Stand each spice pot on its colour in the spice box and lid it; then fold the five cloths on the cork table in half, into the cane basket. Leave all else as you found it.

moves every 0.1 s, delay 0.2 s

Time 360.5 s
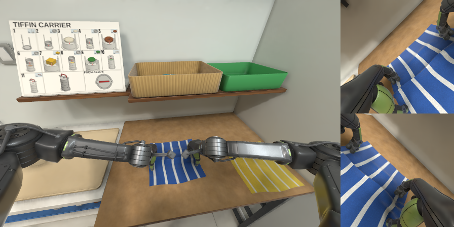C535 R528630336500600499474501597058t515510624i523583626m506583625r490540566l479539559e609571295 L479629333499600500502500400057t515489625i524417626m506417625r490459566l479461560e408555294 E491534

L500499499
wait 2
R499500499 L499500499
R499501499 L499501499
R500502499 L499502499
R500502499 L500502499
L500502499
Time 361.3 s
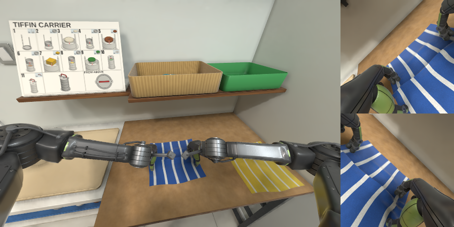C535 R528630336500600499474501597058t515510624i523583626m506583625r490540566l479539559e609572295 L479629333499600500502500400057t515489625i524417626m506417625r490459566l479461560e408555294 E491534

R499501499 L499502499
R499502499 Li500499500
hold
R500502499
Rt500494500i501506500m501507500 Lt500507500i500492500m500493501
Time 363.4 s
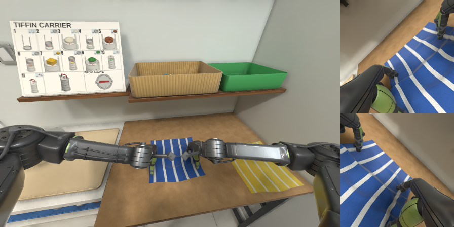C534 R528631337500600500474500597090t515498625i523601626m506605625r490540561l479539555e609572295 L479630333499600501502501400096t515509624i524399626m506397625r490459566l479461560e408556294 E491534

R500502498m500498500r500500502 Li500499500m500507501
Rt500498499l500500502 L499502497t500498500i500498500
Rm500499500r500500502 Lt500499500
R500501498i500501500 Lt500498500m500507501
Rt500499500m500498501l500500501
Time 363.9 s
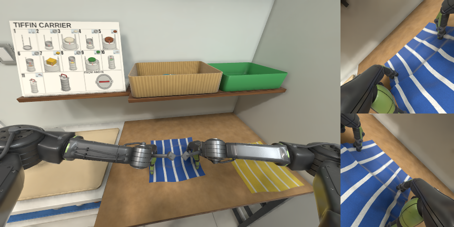C534 R528631337500600500474500597091t515498625i523602626m506605625r490541562l479540557e609572295 L479630333499600501502501400094t515507624i524398626m506398625r490459566l479461560e408556294 E491534

Rr500500501 Lt500498500
hold
R500502498m500498500 Lt500502501
Rl501499501 Lt500503501
Rr500500501 Lt500503500
Lt500502499m499506500
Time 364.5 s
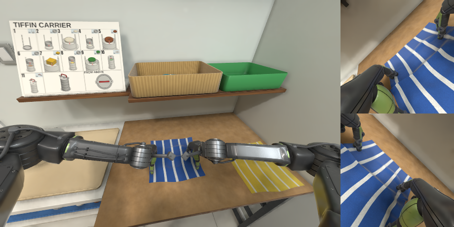C534 R528631337500600500474500597092t515497625i523602626m506605625r490541564l479539558e609572295 L479630333499600501502501400094t515508624i524398625m507398626r490459566l479461560e408556294 E491534

hold
R500500498 L500501497
R500498498 L500499497t500501500m500504501
R500495499 L499497498
R499493499 L499495498m500502501
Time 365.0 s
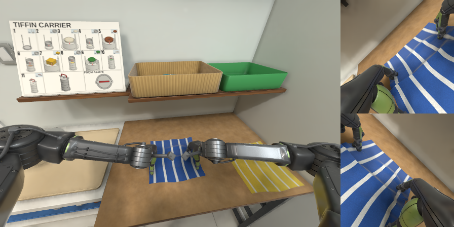C534 R528631336500600499474501597092t515496625i523602626m506605625r490541565l479539559e609572295 L479630333499600501502501400095t515509624i524398625m506401625r490459566l479461560e408556294 E491534

R499491499t500495499m500499500r500500501l500500501 L500493499t500499500m500500501
R499491499m500499500 L499492499m500496499
R500491500 L499492499m500495499
R499491500 L499492500500500499500
R499492502t500503500i500497499m500496500 L500493501t500496501m500501500
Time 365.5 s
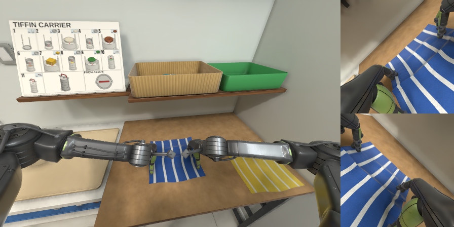C535 R528627336500600499474501597095t515492624i523602626m506603625r491541566l479539560e610571295 L479627333499600500502500400095t515508624i524398625m506400625r490459566l479461560e408554293 E491534

R499495504i500497499 L500495502t500491502i500502500m500505500r500500499l500500499
R499497507t500507500i500497499m500495500 L500496504t500494500i500503500r500501500l500499500
R499499508t500503500i500498500m500499500 L499498506i500503500m500504500
R499499507t500507501i500496501m500496500l500500499 L499499506t500499499i500504500m500505500
R499499507t500505500i500494500m500495500l500501500 L500499505t500497500i500504500m500505500
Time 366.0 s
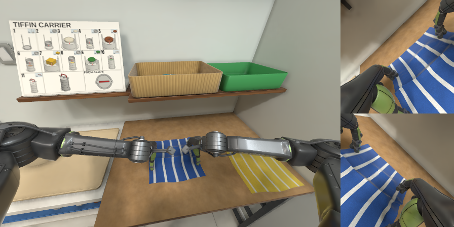C535 R528625339500600499474501597085t515498624i523598625m506598625r490541566l479539560e609570296 L479625335500600500502500400084t515501625i524401626m506403625r490460566l479461559e407553293 E491534

R498499506t500506500m500495500l500501500 L500499505t500494500i500510500m500505500l500501500
R499499506t500504500i501496500m500495500l500500501 L499499505t500494500i500503500m500505500
R499499506t500505500i501494500m500495500 L499499504t500495500i500508500m500505500
R499499505i500494500m500495500 L499499504t500495500i500503500m500505500r500499500
R499499503m500495500 L499499503
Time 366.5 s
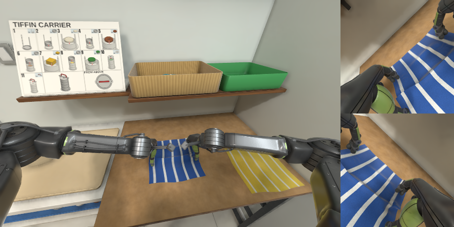C535 R528625343500600499474501597070t515505624i524590625m506591625r490541566l479539560e608570297 L479625338500600500502500400070t515495624i524409626m506411625r490460566l479461560e408553293 E491534

Rt500504500m500498500l500500499 Lt500499500i500499500m501500500
Rt500509500i500496500m500496500r500500498l500500498 L500499499t500495500i500502500m500503500r500500499l500500499
Rt501500500i500499500m500499500r499500500l500500499 Lt500499500m500501500r499500500l500499500
R500500499t500497500 L499500499t500496500i500501500m500503500
R500502499r500500501 L499502499t500502500i500501500m500499500l500500501
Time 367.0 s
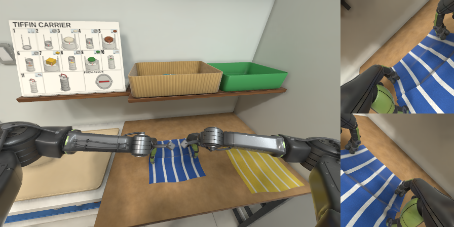C535 R528625344500600499474501597057t515513624i523584625m506585625r490541565l478539559e607570297 L479625339500600500502500400060t515490624i523414626m506415625r490460566l479461559e408554294 E491534

R500504499i500501500l501500501 L499504499e502499501
R499505499 L500505499m500499500
R499505499 L500505499
R499505499 L499505499
R499504499 L499504499
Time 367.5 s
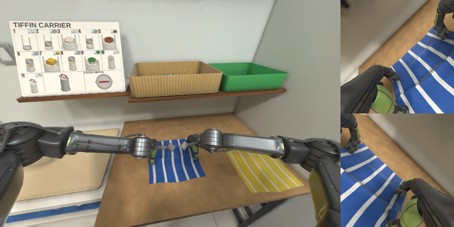C535 R528628344500600499474501597062t515508624i524585625m506586625r490541566l479539560e607571297 L479628339500600500502500400062t515491624i523414626m506415625r490460566l478461560e409554294 E491534

R500504499 L499504499
R500503499 L500503499
hold
hold
hold
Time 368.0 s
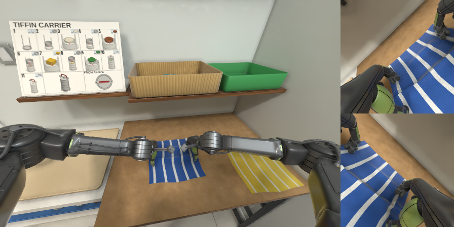C535 R528631344500600499474501597062t515508624i524585625m506586625r490541566l479539560e607572297 L479630339500600500502500400062t515492624i523414626m506415625r490460566l478461560e409556294 E491534

R499500499 L499500499
R499502499 L499502499
R499503499 L499503499
R500503499 L499504499
R500504499 L499505499
hold
R500504499m501500501 Li501499499m500499500
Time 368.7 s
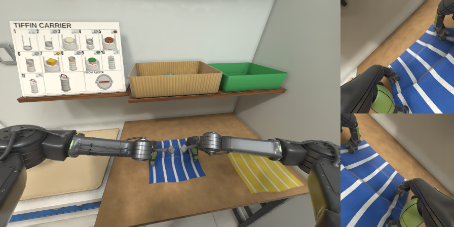C534 R528631345500600500474500597062t515508624i523585625m506585625r490541566l479539560e607573297 L479630340500600501502501400061t515492624i523415626m506415625r490460566l478461560e409557295 E491534

R500505499t500501500
hold
R500504499 Li500499500m500498501
Ri500501501
Rm500501501 Lt500499500
Ri501502500 Lm501498501
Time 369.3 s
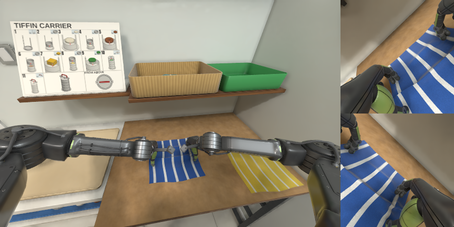C534 R528631345500600500474500597062t515508624i524584626m506584625r490541566l479539560e607573298 L479630340500600501502501400062t515492624i524414625m506415625r490460566l478461560e409557295 E491534

Rt500502500m500502501
Li500500501
Ri500502500 Lm500497502
Ri500501500
Ri499499500 L499505498
Rm500503501
hold
R500505499499500500500 L499505498499500500500
Rt500502500 Lt499499501m500496501
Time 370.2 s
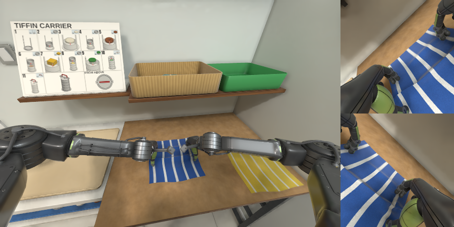C534 R528631345500600500474500597062t515508624i524586625m506585625r490541566l479539560e607573298 L479630340500600502502502400062t515492624i524414626m506415625r490460566l478461560e409557295 E491534

R500504499m501503501
Rt500503500 L499505499
Rm501503501 Lm501497500
L499505499t500499500m500501500l501500499
Rm500504501 Lt500494499i500503499m500504499r500500498l501500498
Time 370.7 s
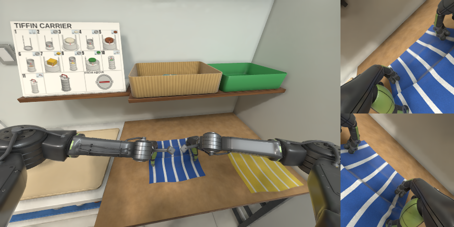C534 R528631345500600500474500597062t515508624i523585625m507585625r490541566l479539560e607573298 L479630340500600501502501400061t515491625i524414626m506415625r490460566l478461560e409557295 E491534

R499505499 L499504499t501488499i499505500m500507499r500500497l501500497
Lt501487499i499506500m500507499
R500504499 L499504499t501489499m500506500r500500497l501500497
Lt500495499i500506499m500504500r500500497
Lt500498500l501500498
Ri501500500 Li500505500r500499497l500499498
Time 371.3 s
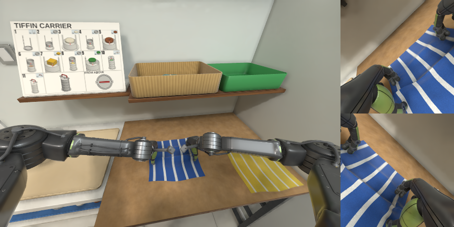C534 R528631345500600500474500597062t515508624i523585625m506585625r490541566l479539560e607573297 L479630340500600501502501400047t515482624i523417626m506422625r490460562l479461556e409557295 E491534

Rt500503501m501505502 Lr500499499l500499499
Lm500501500r500499500l500499500
Lt500501500i500502500r500500502l500500502
Rt500504500i500496500m500499501 Lt500499500r500500502
Rt500503499i499495500m500495500 L499505498t500494500i500505500m500504500r500500502
R499504499t500502499i499495500 Lt501487498i500508499m500507499r500499499l500500499
R499504498499500500500t500504500i500495500m500495500 Lt501482496i499511498m500508498r500500497l500499498
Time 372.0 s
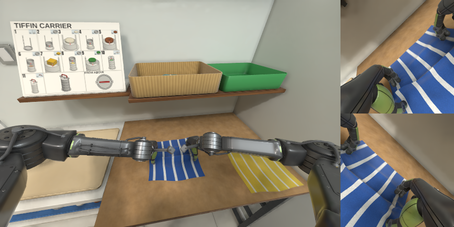C534 R528631345500600500474500597060t515509625i524583625m506584626r490541566l479539560e607573297 L479630340500600501502501400043t515481624i524421625m506425625r490459562l478460556e409557295 E491534

R500504498t500505500i500495500m500495500 Lt501482496i499511498m500507498r500500497
R500504497i500495500m500495500 Lt501489498i499511499m500506499r500499497l501499498
Ri500495500m500495500 Lt500494499i499510499m500505500r500499497l501499498
Rt500505500i500495500m500495500 L498505496t500496499i499509499m500505500l500499498
Rt500505500i500495500m500501500 Lt500496499i499509499m500505500r500499498l500500498
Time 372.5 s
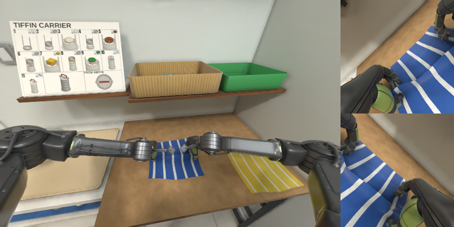C534 R528631345500600501474499597053t515511624i524577625m506581625r490541566l479539560e607573297 L479631340501600502502502400014t516462621i523429624m506436623r490458559l478459553e409557294 E491534

Rt500505500i500494500m500501500 Lt500496499i500509499
Rt501500500 Lt500496500m500503500l500500499
R500505498t500503500i499497500m500498500 L499506496t500496499i499509498m500503499
Rt501510499i499494499m500494499r500500498l500500498 Lm500503499
Rt501518497i499491498m500491498r500500497 L499505496t500497499i499508498m500503499
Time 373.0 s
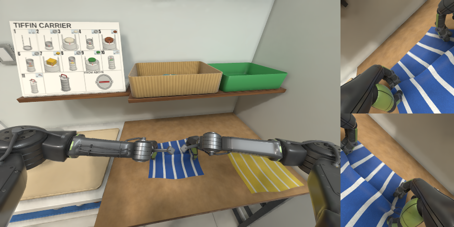C534 R528631345500600501474499597049t515513624i524574626m506580625r490541566l479539560e607573297 L479631340501600502502502400003t516457620i524436624m506442623r490457556l478458551e409557294 E491534

Rt502520497i499488498m500490498l501500497 Li499507499
R501504497t501516497i499488498m500492499r500500497l501500497 L499505496t500497500m500503500
R501504496t501510498i499488498m500493499r500500497 Li499506499
Rt500507498i499489498m500494499l500500498 Lt500496499i500507499m500504499
R501504497t500505499i499491498m500495499r500500497l500500498 Lt500495498m500505498
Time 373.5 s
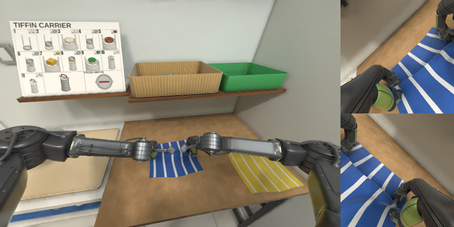C534 R527631345499600501474499597018t516534621i524566625m506568623r490540562l479539556e607573297 L479631340501600502502502400000t516456620i523439624m506444623r490457556l478458551e409557294 E491534

R501505497t500505500i499492499m500495500l500500498
Rt500504500i499493499r500500497l500501498 Lt500494498i499507498
R501505497t500504499i499493499m500496500l500501498 Lm499505498
Rt500505498i499492498m500496499r499501498
Rt500504499i499492498m500496499l500501499 Li499507498m499506498
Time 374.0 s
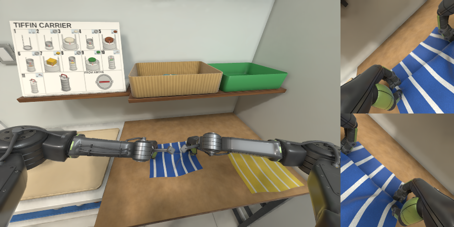C534 R527632345499600501474499597003t516541620i523558624m506561623r491540558l479540553e607573297 L479631340501600502502502400000t516455620i524441624m507444623r490457556l478458551e409557294 E491534

Rl500501499 Lt501493498
Rt500504499i499492498m499497499r500501499
Rt500505499m499497500l500501499 Li498507498
Ri499492498r500502499 L499505496t500493497i498508498m500506498
Rt501506498i498491498m500497499
Rt501507498m500496499 Lt500492497
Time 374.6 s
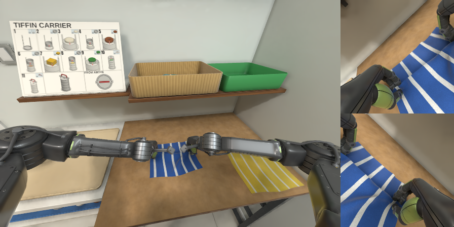C534 R527631346499600501474499597000t516543621i524556625m506556623r490543556l478542551e607573297 L479630340501600502502502400000t517455621i523441624m506446624r490457556l478458551e409557294 E491534

hold
Rt501508497i498490497m500496499 Li499508498m500506497
Rt501509497m500495498 Li499509498
Lt500491496
R501505496i498489496 L499504495
R501502495t501510496m500495498 L499501495t500490496m499507497
R501499495 L499498495i498509497
R501496496 L499495496499500501500
R500492497500500499500 L500492497
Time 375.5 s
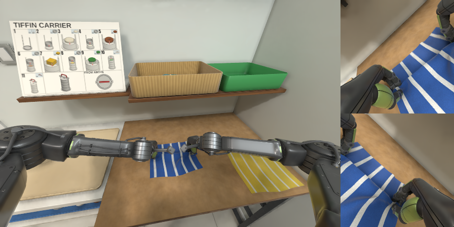C535 R528631344500600500474500597000t516542622i524554625m506555624r490543556l478542551e607572297 L479630339500600501502501400000t517456622i524443625m506446624r490457556l478458551e409557294 E491534

R500490497t501511496 L500491497500501501500
R500490497 L500490497501501501500
R499489497501500500500m500494498 L500489497502500500500
R499489497502500500500 L500489497
R500489497502500500500 L500490497501500500500
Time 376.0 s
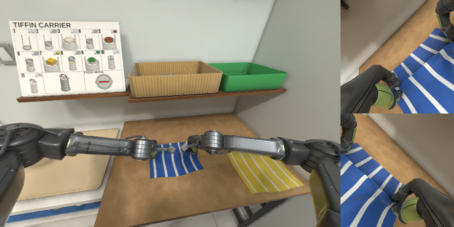C535 R528627343500600500474500597000t515542622i524554625m506555624r490543556l478542551e608571296 L479626338499600502501502400000t517456622i523443625m506446624r490457556l478458551e408554294 E491534

R499490497502500500500i498489496 L500490496501501500500
R499490497502500501500 L500490497502500500500
R499491497 L500491497502500500500
R499491497501499500500t501512496m499494497 L501492497
R499492497501499500500 L500493498501500500500
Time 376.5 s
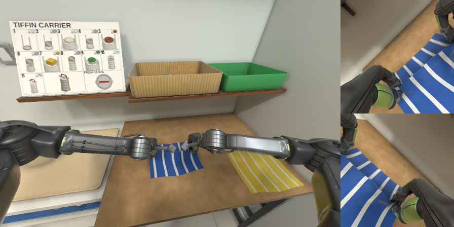C535 R528622343499600504474496597000t516542622i525552625m507554624r490543556l478542551e609569296 L480621337499600504501504400000t517456622i523443625m506446624r490457556l478458551e408552293 E491534

R500493497501500500500 L500493498e499493499
R500495498t502513495 L500495498
hold
Rm500493497
hold
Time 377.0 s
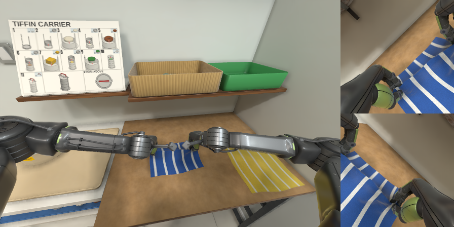C534 R528618342499600505474495596000t515542623i525552625m506555624r490543556l478542551e609568295 L480617336499600505501505400000t517456622i523443625m506446624r490457556l478458551e408549293 E491534

hold
hold
R499494497501500500500 L499494497501500500500
R499488495502500501500 L499488495502500500500
R500484495502500501500 L500485494502501500500
R500484495502500500500 L500485494502501500500
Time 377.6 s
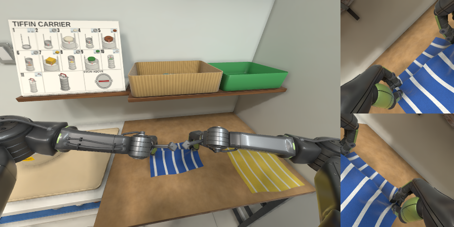C535 R528617341499600506474494596000t516542623i525552625m507554625r490543556l478542551e610567295 L480616335499600506500506400000t517456622i523443625m506446624r490457556l478458551e407548292 E491534

R500484495502499500500 L500485494502500500500
R499484495502499500500 L500484494502500499500
R499482494502500501500 L500483493502500500500
R500481494502500501500 L499482493502500500500e499487497
R500480494502500500500 L500480494502501500500
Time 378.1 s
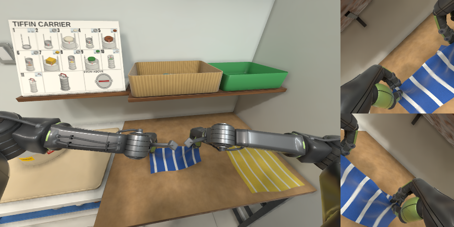C535 R528608339498599510473490596000t516542623i525552625m507554625r490543556l478542551e611564294 L480607332499599511500511401000t517456622i523443625m506446624r490457556l478458551e406544291 E491534

R499479495502500500500 L499479495502500500500
R498479495 L499479495502500500500
R499478495501500500500 L499479495
R498477496502500501500 L499478496501500500500
R498477496 L499478496502500500500
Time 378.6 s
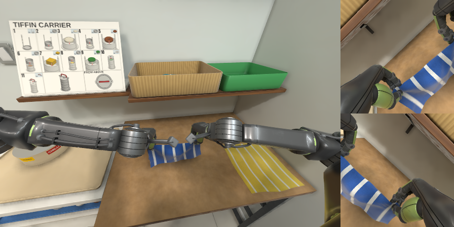C534 R528598337497599513473487595000t516542623i525552625m507554625r490543556l478542551e612560294 L480598330499599514499514401000t517456622i523443625m506446624r490457556l478458551e405537289 E491534

R499478496501500500500 L499478496
R499478496501500500500 L499479496501500500500e498486494
R498479496501500500500 L499480497501500500500
R498480496502499500500 L499481497501500500500
R499482496 L499482497501500500500
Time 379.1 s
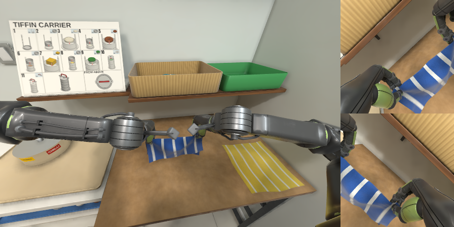C534 R528587335496599516474484595000t516542623i525552625m507554625r490543556l478542551e611556294 L480586329499599516499516401000t517456622i523443625m506446624r490457556l478458551e404531286 E491534

R499483496501500501500 L499483496502500500500
R498483497e499489500 L499483497
R499484497501500500500e499490500 L499484497
R499485497 L499485497501500500500
R499486497501500500500 L500487497
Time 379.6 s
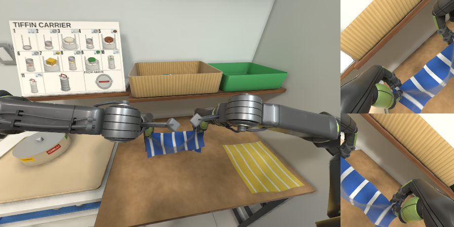C534 R527578334495598518473482595000t516542623i525552625m507554625r490543556l478542551e611551294 L480577327499598519499519402000t517456622i523443625m506446624r490457556l478458551e404527284 E491534

R499491498 L500492498
R499497498
L499499499
hold
hold
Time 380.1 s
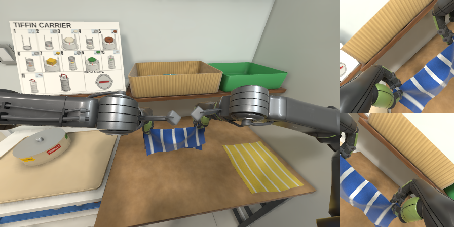C534 R527573333496598519473481594000t516542623i525552625m507554625r490543556l478542551e610550295 L480573327499598519499519402000t517456622i523443625m506446624r490457556l478458551e404525283 E491534

hold
hold
hold
hold
hold
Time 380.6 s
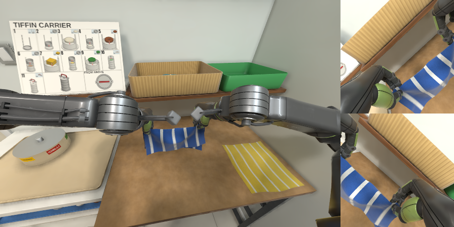C534 R527573333496598519473481594000t516542623i525552625m507554625r490543556l478542551e610550295 L480573327499598519499519402000t517456622i523443625m506446624r490457556l478458551e403525283 E491534

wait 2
R500500499499500502500 L500498499
R500502499499500504500
R501504499498500504500 L501497499
R500505499498499504500 L501497499
R500505500498499505500 L501496499499500499500
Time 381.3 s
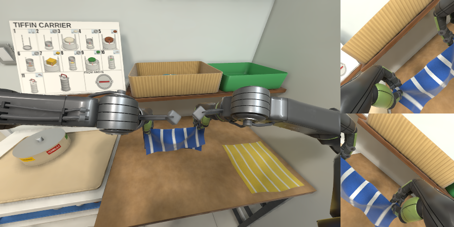C534 R527575333491598516474482595000t516542623i525552625m507554625r490543556l478542551e612551293 L481572327499598519499519402000t517456622i523443625m506446624r490457556l478458551e404525283 E491534

R500506499498500506500 L501496499
R499508499497499507500 L501496499499500500500
R499509499496499507500 L501496499
R499510499496499508500 L502495499499500500500
R498511499496499509500 L502495499
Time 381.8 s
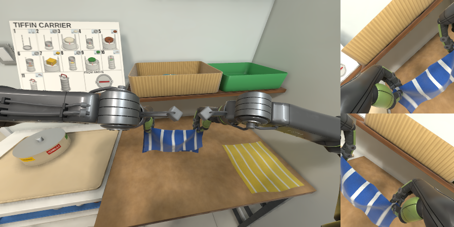C534 R527580333478597510475485595000t516542623i525552625m507554625r490543556l478542551e616555289 L482571327499598517499517402000t517456622i523443625m506446624r490457556l478458551e405524283 E491534

R497513499496499509500 L502495499499500500500
R497514499496499510500 L502495499498500500500
R496515499495499511500 L502494500
R494515499495499511500i496490497 L502494500499500499500
R492515498495499511500 L502494499498500499500
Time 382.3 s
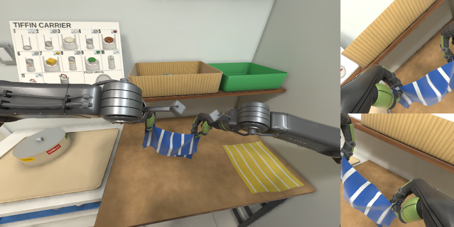C534 R525587333462592502475488596000t516542623i525552625m507554625r490543556l478542551e621560282 L483569327499599515499515401000t517456622i523443625m506446624r490457556l478458551e406523284 E491534

R491515498495499511500 L502494499
R491515498495499511500t502514495i497489496 L502494499499500500500
R490514498495499511500m499493497 L502494499498499500500
R490513498495499511500 L502493499e505494499
R490512498495499510500t502515494i497489495 L502494499499500500500e504495499
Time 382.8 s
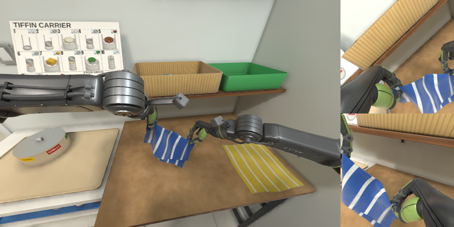C534 R519595332443582492475493597000t515541623i524552626m507554625r490543556l478542551e622564279 L485566327500599512500512401000t517456622i523443625m506446624r490457556l478458551e408522284 E491534

R490510498496499509500m499492496 L502495499e503497500
R489508498496499509500 L502495500499500500500
R490507498496499508500 L501495499
R492506499497499507500i497489496 L501495499499500500500
R493504498497500507500 L501496499499500499500
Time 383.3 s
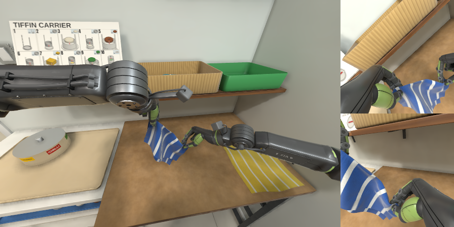C534 R514600331430570483474497597000t515541623i524551626m505553625r490543556l478542551e621568280 L486563327500600510500510400000t517456622i523443625m506446624r490457556l478458551e410520284 E491534

R494503498497500506500 L501496499499500499500
R494503499498499505500 L500497499499500500500
R494503499498499505500 L500497499
R494502498498500504500 L501497499
R495501498498500503500 L501497499
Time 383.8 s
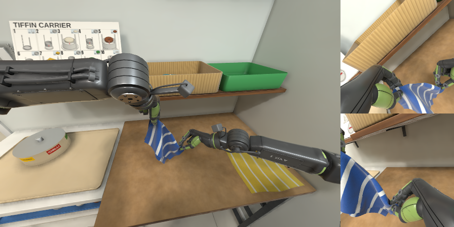C534 R510602331423560479473499596000t515541623i525551626m505553625r490543556l478542551e621571280 L487562327500600508500508400000t517456622i523443625m506446624r490457556l478458551e410519284 E491534

R497500498499500502500
hold
hold
hold
hold
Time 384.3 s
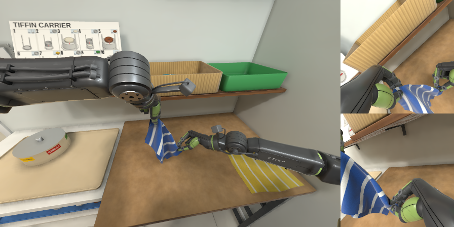C534 R509603330421557478473500596000t515541623i525551626m505553625r490543556l478542551e620572280 L487561327500600508500508400000t517456622i523443625m506446624r490457556l478458551e411519284 E491534

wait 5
Rt502513495i497492497m500495497l500500501
Rt501498500i499506501m501507500r500500503l501498502
Rt500478502i500523501m501518501r500496505l500499504
Rt500470501i500527500m501522501r500497509l500498505
Ri500524499m500520501l500499504
Ri499513499m500513500
Ri499506499l501500502 L499499499499500500500
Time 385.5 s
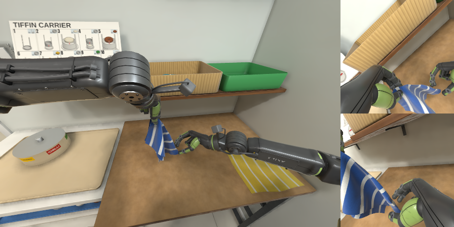C534 R509603330421557478473500596045t515516625i524576626m507575626r490540564l478540556e620571280 L487561327500600508500508400000t517456622i523443625m506446624r490457556l478458551e411519284 E491534

Rr500500501
Rl500500502
Rl500500502
hold
hold
